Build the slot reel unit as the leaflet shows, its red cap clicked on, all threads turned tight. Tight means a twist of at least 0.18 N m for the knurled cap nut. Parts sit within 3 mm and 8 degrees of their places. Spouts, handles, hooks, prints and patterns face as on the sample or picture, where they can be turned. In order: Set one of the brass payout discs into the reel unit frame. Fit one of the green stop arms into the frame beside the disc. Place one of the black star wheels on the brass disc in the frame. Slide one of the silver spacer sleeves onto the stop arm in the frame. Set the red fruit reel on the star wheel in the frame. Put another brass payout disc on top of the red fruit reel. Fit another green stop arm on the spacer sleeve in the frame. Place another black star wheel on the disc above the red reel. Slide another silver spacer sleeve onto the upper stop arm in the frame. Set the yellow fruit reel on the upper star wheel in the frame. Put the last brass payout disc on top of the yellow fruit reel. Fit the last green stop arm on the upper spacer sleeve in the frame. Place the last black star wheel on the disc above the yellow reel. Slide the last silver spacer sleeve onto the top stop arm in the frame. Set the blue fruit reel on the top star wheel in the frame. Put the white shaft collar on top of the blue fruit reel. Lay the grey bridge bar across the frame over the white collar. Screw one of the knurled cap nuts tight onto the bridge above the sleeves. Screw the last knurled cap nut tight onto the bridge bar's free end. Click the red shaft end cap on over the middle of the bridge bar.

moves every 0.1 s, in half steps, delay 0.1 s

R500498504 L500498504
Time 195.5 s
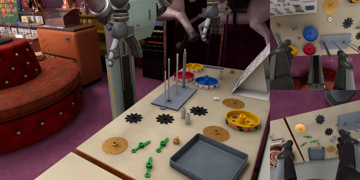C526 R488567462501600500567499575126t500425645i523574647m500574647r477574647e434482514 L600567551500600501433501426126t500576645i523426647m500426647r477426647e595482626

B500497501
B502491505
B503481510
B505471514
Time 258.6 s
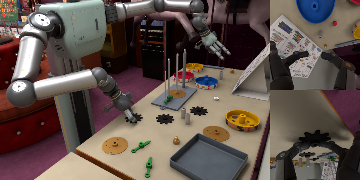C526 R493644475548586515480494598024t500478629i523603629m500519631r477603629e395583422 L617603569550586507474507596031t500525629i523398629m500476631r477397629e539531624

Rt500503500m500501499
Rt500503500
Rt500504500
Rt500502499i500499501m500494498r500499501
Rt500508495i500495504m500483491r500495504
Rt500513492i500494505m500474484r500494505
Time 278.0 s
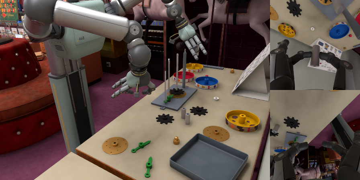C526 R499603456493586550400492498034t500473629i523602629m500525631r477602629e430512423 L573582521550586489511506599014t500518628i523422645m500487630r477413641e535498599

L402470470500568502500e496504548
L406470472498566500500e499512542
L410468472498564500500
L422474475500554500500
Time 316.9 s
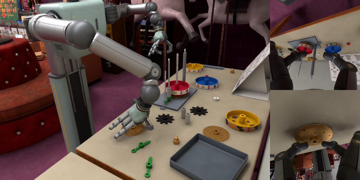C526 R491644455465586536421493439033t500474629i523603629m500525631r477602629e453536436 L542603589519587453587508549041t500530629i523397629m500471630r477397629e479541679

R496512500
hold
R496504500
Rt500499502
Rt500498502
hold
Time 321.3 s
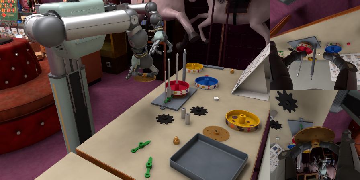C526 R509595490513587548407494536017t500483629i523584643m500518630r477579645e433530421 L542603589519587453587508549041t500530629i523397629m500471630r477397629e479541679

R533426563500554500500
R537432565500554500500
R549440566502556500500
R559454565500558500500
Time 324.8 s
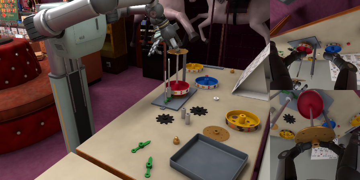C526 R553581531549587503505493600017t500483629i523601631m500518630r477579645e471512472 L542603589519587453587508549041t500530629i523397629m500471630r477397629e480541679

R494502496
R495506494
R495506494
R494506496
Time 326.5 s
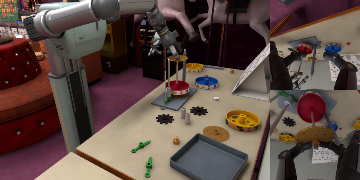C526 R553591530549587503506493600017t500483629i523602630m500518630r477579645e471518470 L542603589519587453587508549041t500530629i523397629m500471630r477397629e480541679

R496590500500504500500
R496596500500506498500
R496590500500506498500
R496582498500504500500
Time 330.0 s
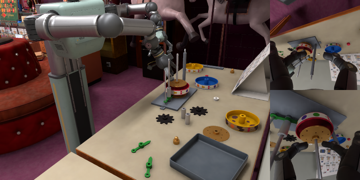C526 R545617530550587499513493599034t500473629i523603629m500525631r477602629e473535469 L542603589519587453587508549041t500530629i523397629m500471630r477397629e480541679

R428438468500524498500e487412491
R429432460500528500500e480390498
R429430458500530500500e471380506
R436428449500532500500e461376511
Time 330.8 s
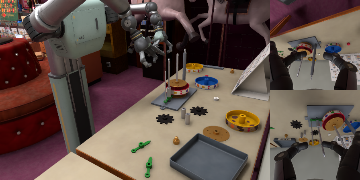C526 R518590510546586480550493586034t500473629i523603629m500525631r477602629e459493465 L542603590519586453587508549041t500530629i523397629m500471630r477397629e480540679

R511438411500530502500e455456484
R515444415500528502500e463466489
R517444415500528500500e464464497
R514450427500524498500e472472500
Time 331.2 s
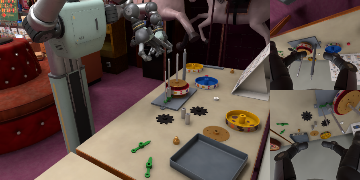C526 R519577491540587470569493572034t500473629i523603629m500525631r477602629e448482462 L542603589519587453587508549041t500530629i523397629m500471630r477397629e480541678

R511458441500518498500
R506470456498514500500
R502482470498510500500
R501492486
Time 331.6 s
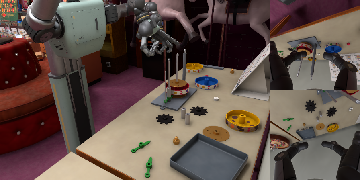C526 R523568477536586464579493561034t500473629i523603629m500525631r477602629e443478460 L542603589519587453587508549041t500530629i523397629m500471630r477397629e480541679

R498496496
R496498500500500500500
hold
hold
B501505500
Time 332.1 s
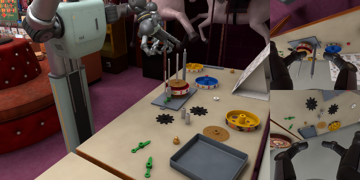C526 R523567475535586463580493560034t500473629i523603629m500525631r477602629e443478460 L542603589519587453587508549041t500530629i523397629m500471630r477397629e480541679

B503514500
B506525500
B508534500
B509542500
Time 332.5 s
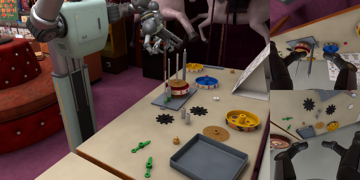C526 R528567480535586464580493560034t500473629i523603629m500525631r477602629e448478464 L547603594519587454587507549041t500530629i523397629m500471630r477397629e484541682

B511549500
B512554500
B513557500
B513559500
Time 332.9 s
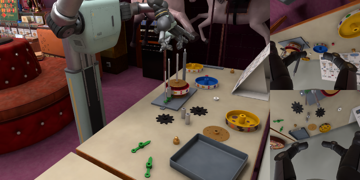C526 R545567496535586463580493560034t500473629i523603629m500525631r477602629e463478479 L565603610519587454587508549041t500530629i523397629m500471630r477397629e499541697

B513556500
B512552500
B511549500
B509542500
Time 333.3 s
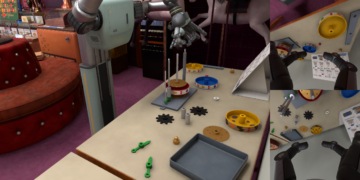C526 R564567514535586463580493560034t500473629i523603629m500525631r477602629e482478496 L584604628518586453587508549041t500530629i523397629m500471630r477397629e519541715

B508535500
B506525500
B503514500
hold
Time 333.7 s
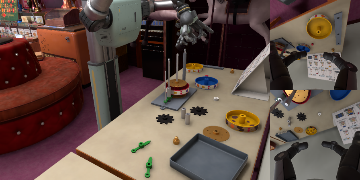C526 R575567524534586463580493560034t500473629i523603629m500525631r477602629e493478507 L594604638518586453587508549041t500530629i523397629m500471630r477397629e530541726

hold
hold
hold
hold
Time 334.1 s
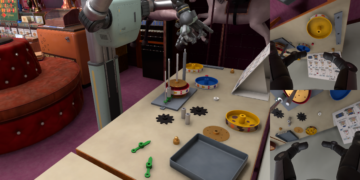C526 R574567522535586464580493560034t500473629i523603629m500525631r477602629e494478508 L593603637519587454587507549041t500530629i523397629m500471630r477397629e531541726

hold
hold
hold
R489504485m500499500
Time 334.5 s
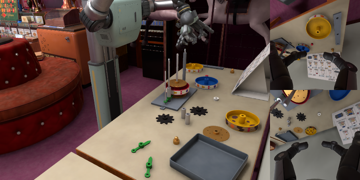C526 R575567524535586463580493560034t500473629i523603629m500525631r477602629e495478508 L594603637518587453587508549041t500530629i523397629m500471630r477397629e531541726

R482512472t500501499m500498499
R473520458t500503499i500497503m500494498r500499501
R467526443t500500499i500499500m500499499r500500499
R458532426t500501500m500501501e464514445
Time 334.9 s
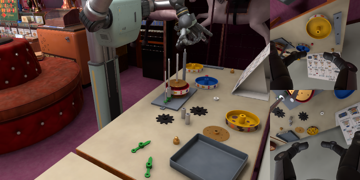C526 R571571516535586463580493560030t500474629i523602630m500522630r477602630e492479503 L594603637519587453587508549041t500530629i523397629m500471630r477397629e531541726

R451538416e457518440
R449540413i500504496r500504496e451524436
R449540413i500504496r500504496e449528438
R449540411i500504496r500504496e445534437
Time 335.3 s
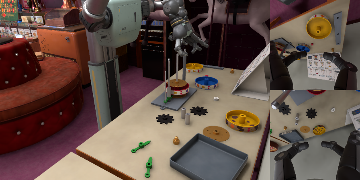C526 R561579498535586464580493560031t500475629i523599633m500523631r477599632e482483489 L594603637519587453587508549041t500530629i523397629m500471630r477397629e531541726

R447540411i500504496e440552429
R447542411i500504496e436562430
R445544409500500502500i500504496e429572432
R447540411r500504496e428568444
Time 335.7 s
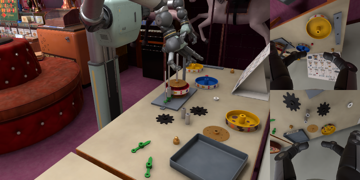C526 R551589478535586464580493560031t500475629i523598633m500524631r477599633e468494474 L594603637519587453587508549041t500530629i523397629m500471630r477397629e531541726

R449540411e426570452
R449540413e423568462
R447542411i500504496r500504496e418574467
R447542411e424564478
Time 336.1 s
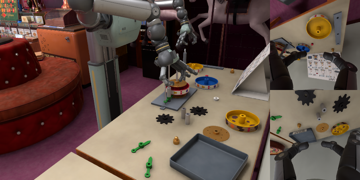C526 R540598458535587464580493560031t500475629i523598633m500524631r477598633e451509463 L594603637519587453587508549041t500530629i523397629m500471630r477397629e531541726

R447542411
R447542411e432554492
R449542413500498500500i500504496r500504496
R449542411
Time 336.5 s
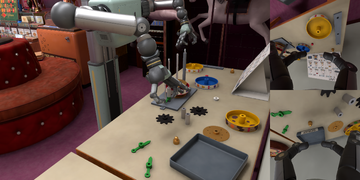C526 R530607439535587464580493560031t500475629i523598633m500524631r477598633e435522459 L594603637519587453587508549041t500530629i523397629m500471630r477397629e531541726

R449540411
R449540413
R449540413i500504496r500504496
R449540413
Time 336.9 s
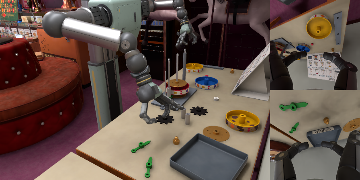C526 R520616419535587464579493560031t500475629i523598634m500524631r477598633e425530460 L594603637519587453587508549041t500530629i523397629m500471630r477397629e531541726

R449538415
R454538422
R459538432r500504496
R474540456i500504496
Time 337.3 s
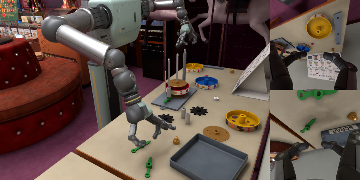C526 R510626400535587464579493560031t500475629i523597634m500524631r477598634e423534460 L593603637519587454587508549041t500530629i523397629m500471630r477397629e531541726

R486538479
R495530494
R498522502r500504496e504516498 Le502500498
Ri500504497
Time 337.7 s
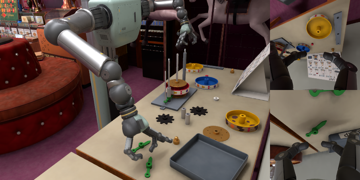C526 R507634395535587464579493560031t500475629i523597634m500524631r477597634e425537459 L594603637519587454587508549041t500530629i523397629m500471630r477397629e531541726

R496502502
hold
Ri500504496r500504497
hold
Ri500504497
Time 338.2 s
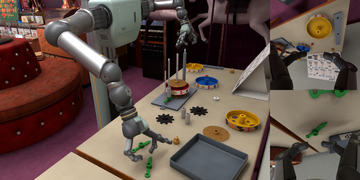C526 R507635395535586464579493560031t500475629i523600632m500524631r477597634e425539459 L593603637519587454587508549041t500530629i523397629m500471630r477397629e531541726

Ri500502498r500504496
Ri500504496
R502498502i500502498r500504497
R502498504r500502498
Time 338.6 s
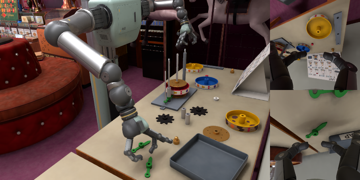C526 R507635395535586464579493560031t500475629i523601630m500524631r477599632e425539459 L594603637519587454587508549041t500530629i523397629m500471630r477397629e531541726

Rr500504496
Rr500502498
hold
hold
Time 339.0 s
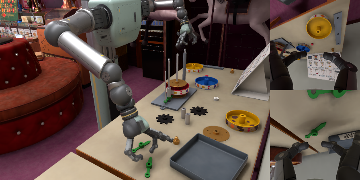C526 R507635396535586464579493560031t500475629i523603629m500524631r477602629e425539459 L594603637519587454587508549041t500530629i523397629m500471630r477397629e531541726

R502510498
R506524497
R508534497
R508536497498498500500
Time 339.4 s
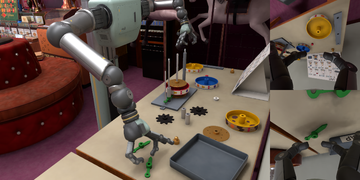C526 R508639395535587464580492560031t500475629i523603629m500524631r477603629e427540459 L593603637519587454587508549041t500530629i523397629m500471630r477397629e531541726

R504532500
R500522502
R498510502
hold
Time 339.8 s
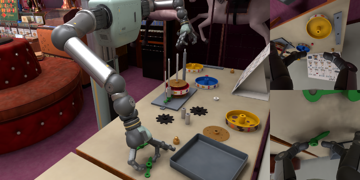C526 R509645395535586464579493561031t500475629i523603629m500524631r477603629e431543459 L594603637519587454587508549041t500530629i523397629m500471630r477397629e531541726

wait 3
R500500500
R500502498
hold
hold
